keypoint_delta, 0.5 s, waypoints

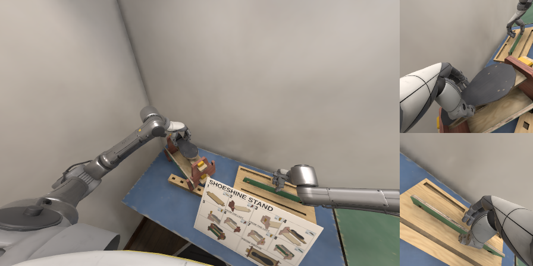R 409 712 301, -10 97 -24, 39 26 89, 30, tips 15 27 134, 25 74 135, 7 73 136, -11 74 131. L -97 552 478, 6 100 -7, -81 0 -59, 48, tips 13 -18 134, 25 -84 136, 6 -80 135, -11 -80 131. Base. Camera 804, 0 71 70, 100 0 0

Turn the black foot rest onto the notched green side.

R500500499502501504498499497t500499500i500500500m500500500r500499500 L492502497491500517495501469t501495500i500505500m500501500r500501500 B500500500
